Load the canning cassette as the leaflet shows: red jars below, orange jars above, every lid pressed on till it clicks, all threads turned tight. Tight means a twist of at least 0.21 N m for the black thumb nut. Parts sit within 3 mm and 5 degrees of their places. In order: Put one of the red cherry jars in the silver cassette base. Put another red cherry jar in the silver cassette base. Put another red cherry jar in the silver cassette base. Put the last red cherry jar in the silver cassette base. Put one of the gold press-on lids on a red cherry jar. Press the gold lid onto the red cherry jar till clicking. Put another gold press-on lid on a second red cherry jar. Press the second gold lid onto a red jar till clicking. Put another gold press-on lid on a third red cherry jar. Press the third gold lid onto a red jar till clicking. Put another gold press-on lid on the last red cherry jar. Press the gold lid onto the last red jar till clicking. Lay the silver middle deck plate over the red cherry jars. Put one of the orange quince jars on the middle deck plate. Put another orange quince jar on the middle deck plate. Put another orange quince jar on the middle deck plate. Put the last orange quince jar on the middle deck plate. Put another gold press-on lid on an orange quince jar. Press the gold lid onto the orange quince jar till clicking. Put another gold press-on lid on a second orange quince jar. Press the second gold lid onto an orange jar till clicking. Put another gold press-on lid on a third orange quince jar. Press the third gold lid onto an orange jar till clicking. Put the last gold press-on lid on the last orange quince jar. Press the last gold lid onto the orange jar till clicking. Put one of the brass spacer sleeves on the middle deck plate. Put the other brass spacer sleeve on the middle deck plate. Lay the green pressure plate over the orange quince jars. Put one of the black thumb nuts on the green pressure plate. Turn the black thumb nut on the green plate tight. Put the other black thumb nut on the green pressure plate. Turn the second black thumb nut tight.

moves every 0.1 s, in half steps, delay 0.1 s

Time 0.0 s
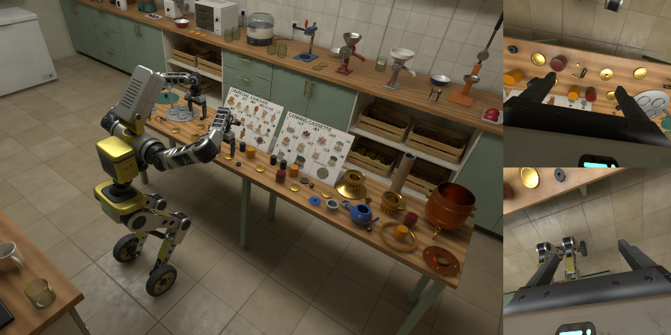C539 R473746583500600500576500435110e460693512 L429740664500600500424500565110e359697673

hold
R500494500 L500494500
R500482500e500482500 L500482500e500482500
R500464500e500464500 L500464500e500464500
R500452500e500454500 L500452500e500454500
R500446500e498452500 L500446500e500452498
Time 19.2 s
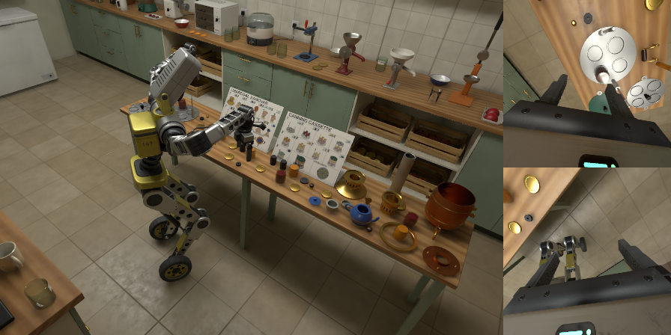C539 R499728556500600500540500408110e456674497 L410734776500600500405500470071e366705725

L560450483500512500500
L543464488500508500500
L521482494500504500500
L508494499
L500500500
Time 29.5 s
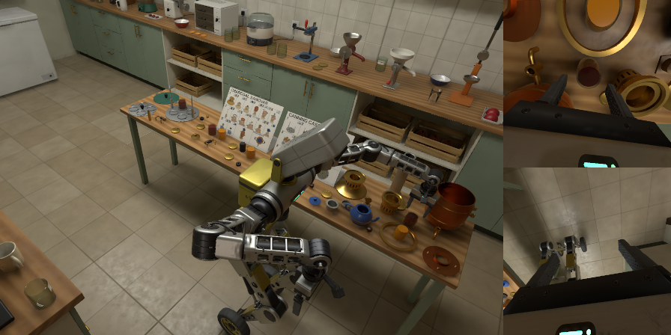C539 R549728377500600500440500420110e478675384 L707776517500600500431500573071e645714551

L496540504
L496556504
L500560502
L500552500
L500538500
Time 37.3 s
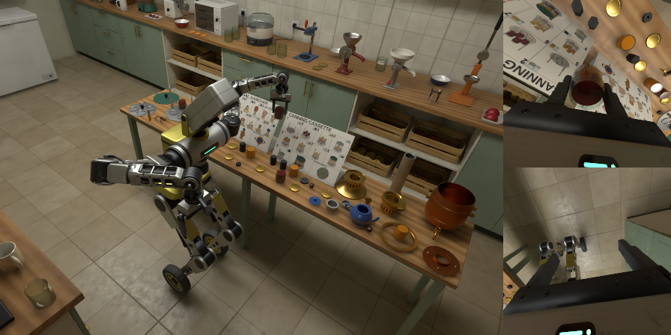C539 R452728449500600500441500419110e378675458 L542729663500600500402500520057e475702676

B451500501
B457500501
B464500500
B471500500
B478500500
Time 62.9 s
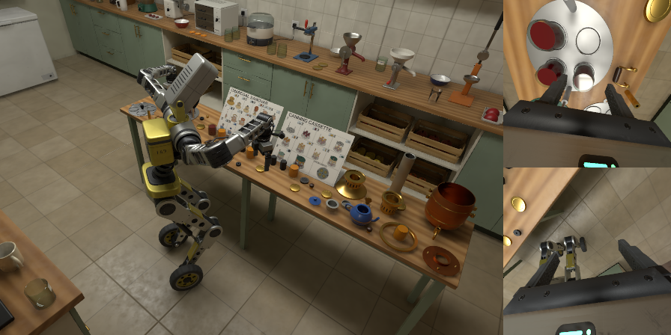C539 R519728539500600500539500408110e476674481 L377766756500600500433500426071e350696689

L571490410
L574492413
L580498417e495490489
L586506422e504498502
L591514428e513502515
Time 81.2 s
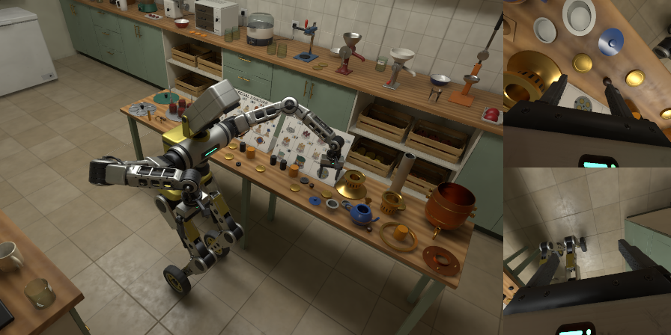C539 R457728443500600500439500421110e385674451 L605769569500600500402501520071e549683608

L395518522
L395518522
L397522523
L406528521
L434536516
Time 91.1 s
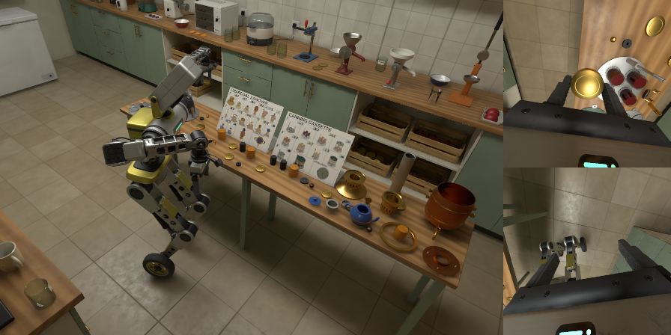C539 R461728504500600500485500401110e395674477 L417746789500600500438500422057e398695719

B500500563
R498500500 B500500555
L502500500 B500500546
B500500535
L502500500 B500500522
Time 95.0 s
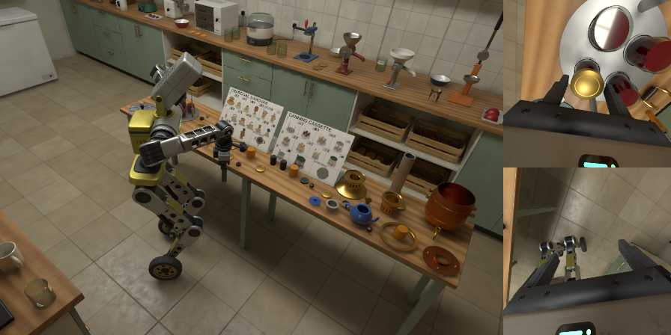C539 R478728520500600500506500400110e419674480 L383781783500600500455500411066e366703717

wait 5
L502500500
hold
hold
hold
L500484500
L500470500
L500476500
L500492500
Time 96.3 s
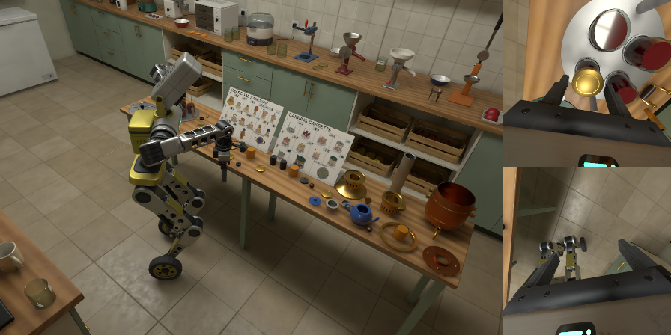C539 R478728520500600500506500400110e419674480 L383777783500600500455500411066e365701717

hold
L498500500500500500464
hold
hold
hold
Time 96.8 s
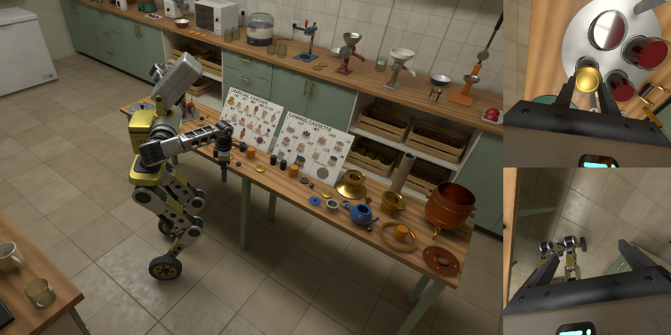C539 R478728520500600500506500400110e419674480 L383777783500600500455500411030e365701717

L500502500
L500510500
L502516500
L502512500
hold
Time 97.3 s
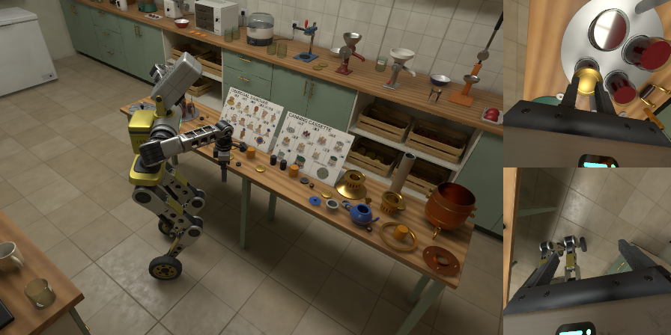C539 R478728520500600500506500400110e419674480 L383778783500600500455500411030e366702717

hold
L500518500
L500528500
L502530500
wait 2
L502516500
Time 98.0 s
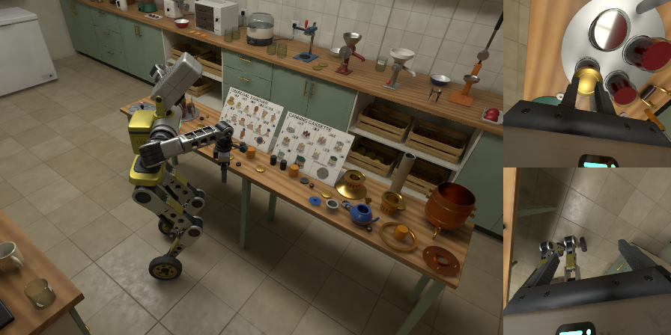C539 R478728520500600500506500400110e419674480 L383779783500600500455501411030e366702717

L500504500
L500494500
L500486500
L500486500
L500494500
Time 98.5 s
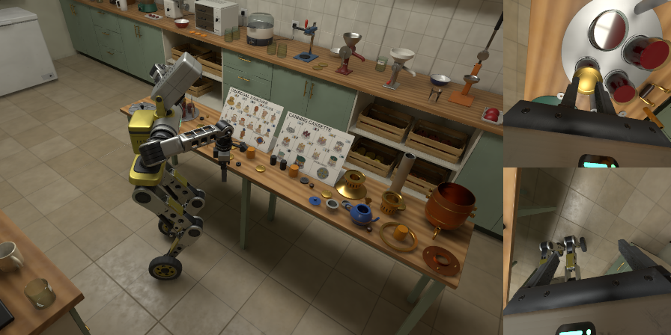C539 R478728520500600500506500400110e419674480 L383777783500600500455500411030e366701717

hold
hold
Le490514497
Le486522497
Le482530494
Le484534497
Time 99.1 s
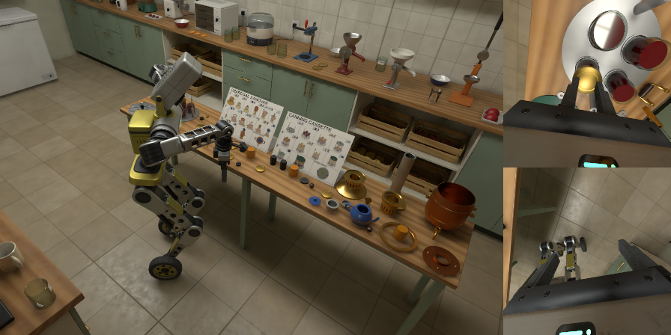C539 R478728520500600500506500400110e419674480 L383777783500600500455500411030e363705716

Le488536499
Le488536495
Le492536499
Le492536497
Re500500500 Le494532497
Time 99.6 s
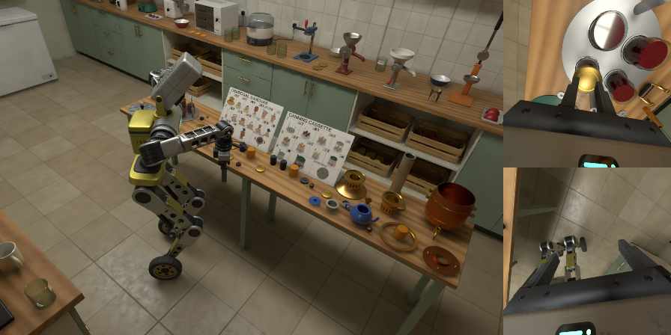C539 R478727520500600500506500400110e419674480 L383777783500600500455500411030e360714716

hold
hold
hold
L500474500
L502446500
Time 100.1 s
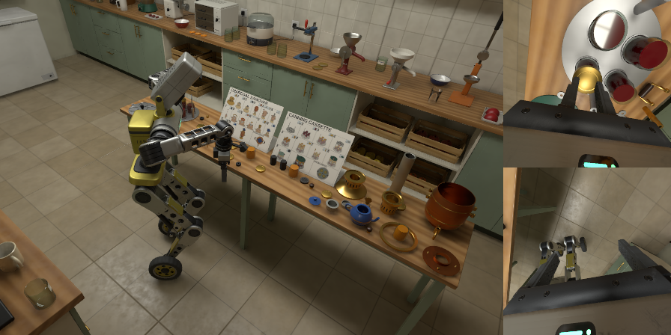C539 R478728520500600500506500400110e419674480 L383776783500600500455500411030e360716715

L502418498
L505404494500500500540e498468496
L518402480500500500540e494472495
L535412465500500500527
L555438447e485470489
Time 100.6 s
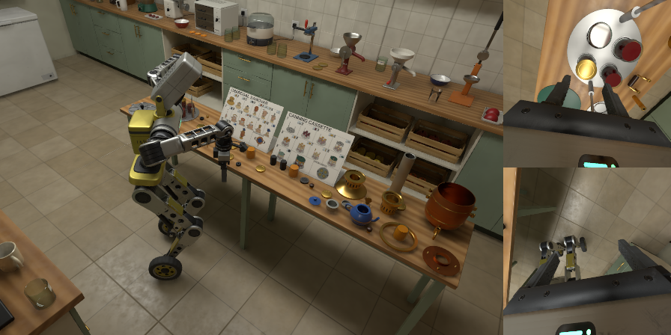C539 R478727520500600500506500400110e419674480 L386753781500600500455500411070e359708714

L569466432e480474482
L577488423e481486484
L580500421
L580504421
L580504421
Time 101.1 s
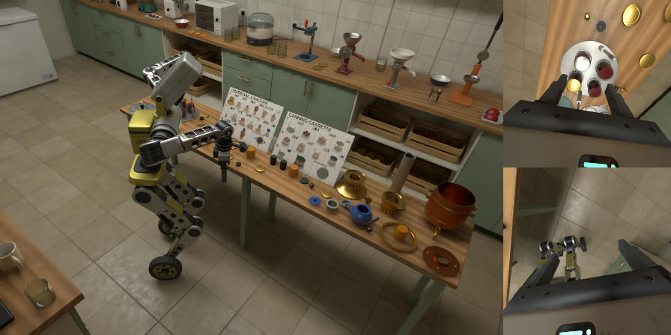C539 R478728520500600500506500400110e419674480 L404747762499600501455500411071e355704711

L582506421
L582508421
L579510423e524508518
L579512423e534508523
L579514423e542506526
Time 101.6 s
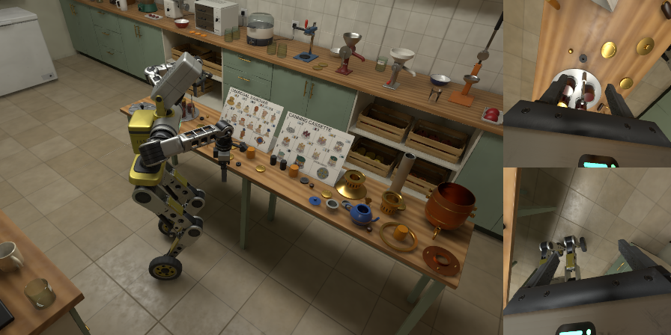C539 R478728520500600500506500400110e419674480 L425749741500600500455500411071e360705715

L577516423e550510529
L577518423
L577520423
L577522423
L577522425
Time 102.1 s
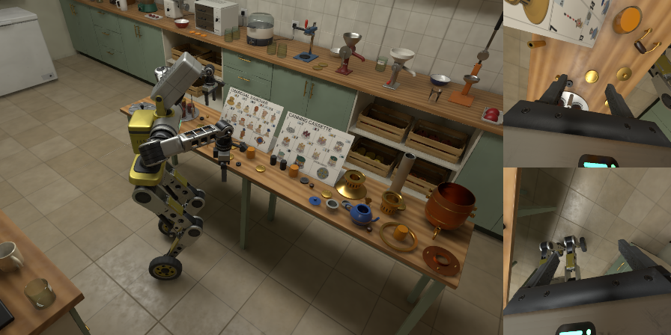C539 R478728520500600500506500400110e419674480 L446753721500600500455500411071e377707723

L575524425
L575526425
L575528425
L575530427
L575530427
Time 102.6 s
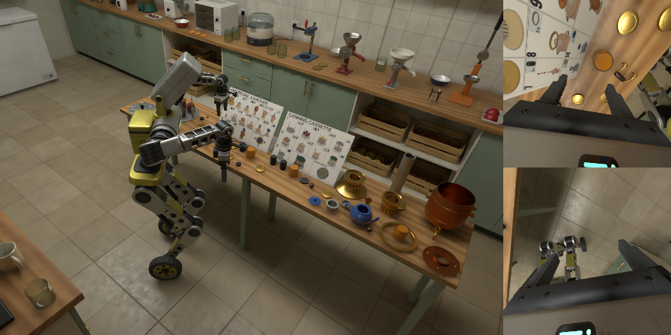C539 R478728520500600500506500400110e419674480 L466760700500600500455500411071e403715726

L575532427e604532486
L575532425e598528479
L575530425
L573532426
L571532432
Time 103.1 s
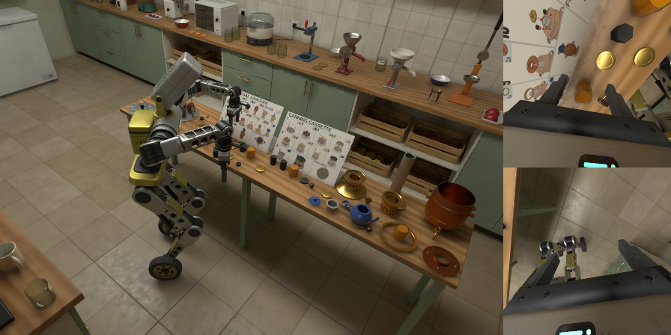C539 R478728520500600500506500400110e419674480 L486768680499600500455500411071e430724719

L557526445500498498500
L540516460
L520508478
hold
hold
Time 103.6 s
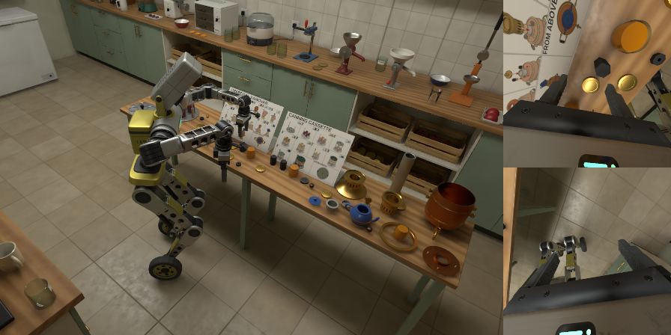C539 R478728520500600500506500400110e419674480 L497773669500600500455500410071e441727713

L500500502
hold
hold
B500500497
B500500488
B500500476
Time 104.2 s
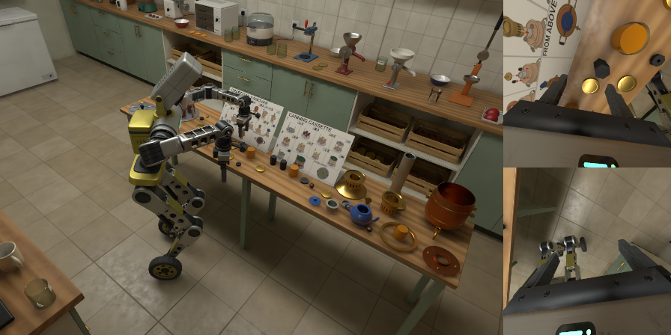C539 R477728519500600500505500400110e417674479 L498774668500600500454500411071e442727712

L500500498 B500500463
R498500498 B500500452
L502500498 B500500442
B500500434
L500500498500502500500 B500500428
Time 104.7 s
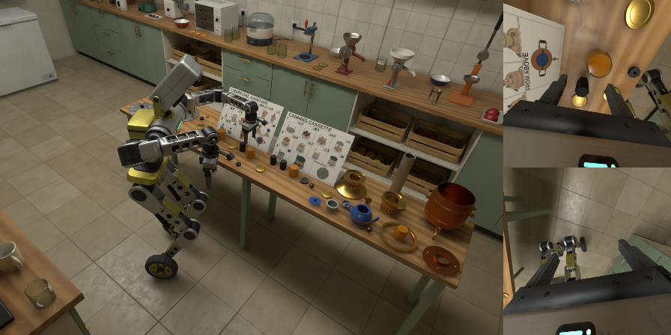C539 R461728504500600500486500401110e395675476 L510774646500600500439500421071e463727700

B500500424
B500500422
B500500422
R498500500 B500500425
B500500430
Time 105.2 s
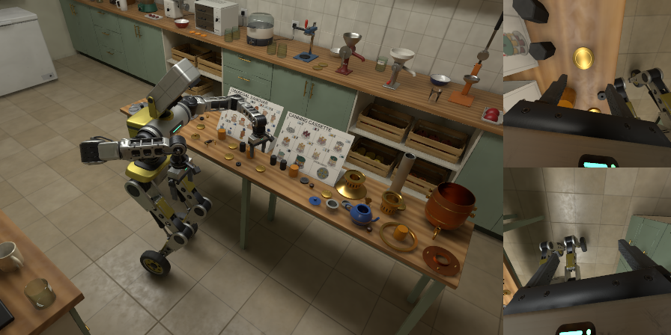C539 R432728488500600500459500409110e361675480 L519774610500600500418500442071e489727675

R500500500 B500500437
B500500446
B500500456
R502500500 B500500467
L500500502 B500500480
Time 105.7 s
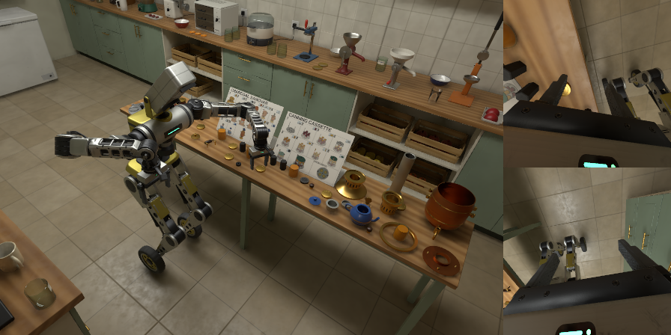C539 R411728481500600500442500418110e339675487 L520774586500600500409500459071e503727655

B501500492
R502500502 L502500504500498500500 B508500499
R502500500 L502500502 B520500501
B534500500
B545500499
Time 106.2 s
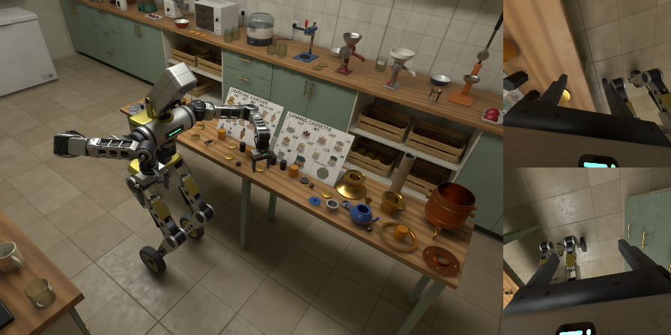C539 R416727477500600500441500419110e345675483 L526773580500600500409500459071e509727650

B554500498
B561500499
B564500499
B564500499
B561500499
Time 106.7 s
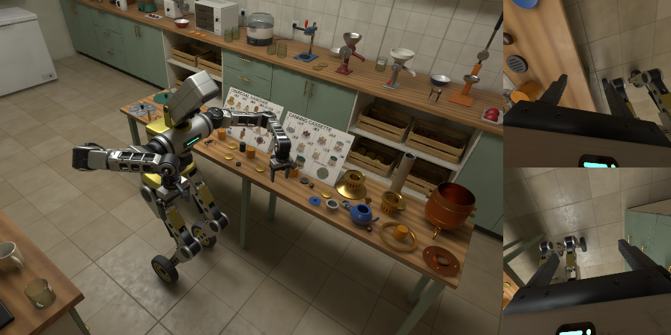C539 R442728458500600500441500419110e370675465 L552774560500600500409500460071e536727630

B555500499
B545500499
B534500499
B522500500
hold
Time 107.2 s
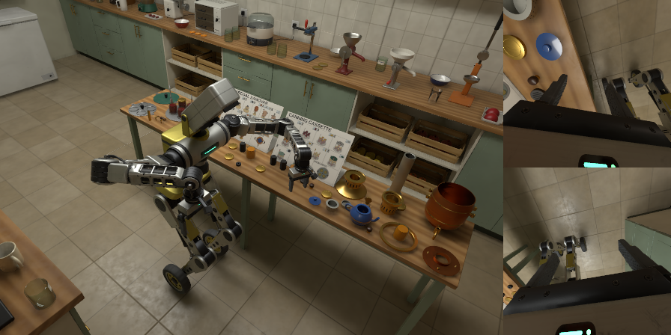C539 R460728444500600500441500419110e388674452 L570774547500600500408500460071e554727617

hold
hold
hold
hold
hold
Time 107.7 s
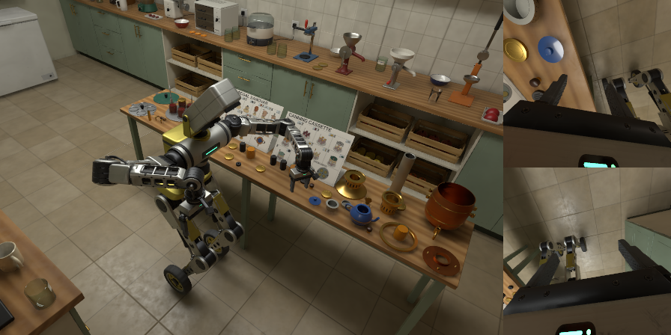C539 R459728445500600500441500419110e388674452 L569774547500600500408500460071e554727617

hold
L519492508
L543482518
L565472530
L579472535
L589478540
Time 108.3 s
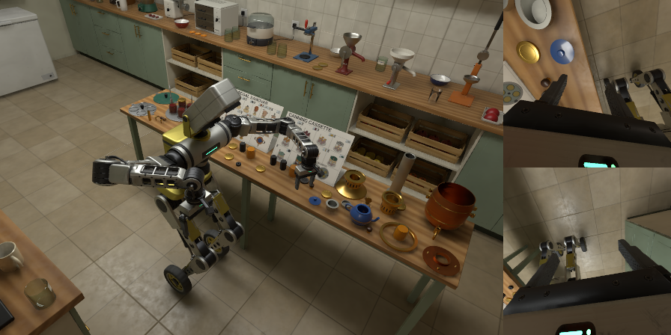C539 R459728445500600500441500419110e388675452 L580769551500600500408500460071e554724618

L593488541
L593504541
L589520538
L583540538500502498500
L573552533
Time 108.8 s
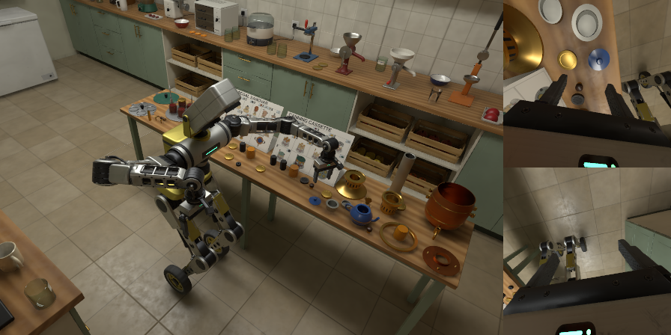C539 R459728445500600500441500419110e388675452 L604770562499600500408499460071e555724613

L550554523
L527546511
L510526503
L502510500
hold
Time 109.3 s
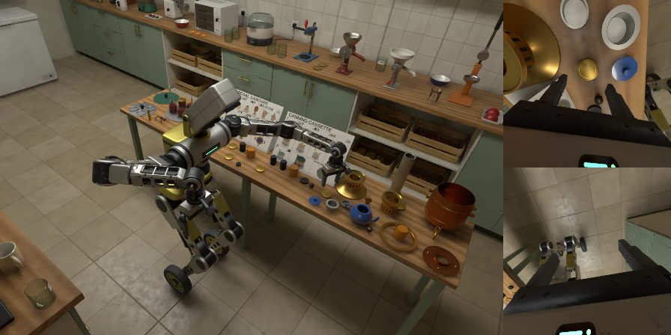C539 R459728445500600500441500419110e388675452 L613780566500600500408500461071e555726610

hold
hold
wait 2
L500524500500500502500
L500548500
L500570498
